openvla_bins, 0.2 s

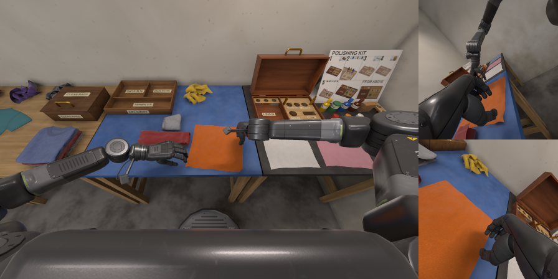R 150 -3 683, 0 59 81, 0 -81 59, 33, tips 15 23 124, 21 71 125, 4 71 125, -12 71 121, -27 74 109. L -122 93 581, 49 43 76, -86 41 32, 33, tips 15 -23 124, 21 -71 126, 4 -71 125, -13 -71 122, -28 -73 109. Base. Head 0 54. Camera 625, 0 -58 -82

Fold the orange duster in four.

128 130 131 128 128 128 88 128 128 128 128 128 128 128 128 128 128 128 128 128 128 128 129 117 131 123 107 117 88 128 128 128 128 128 128 128 128 128 128 128 128 128 128 128 128 128 128 128 128
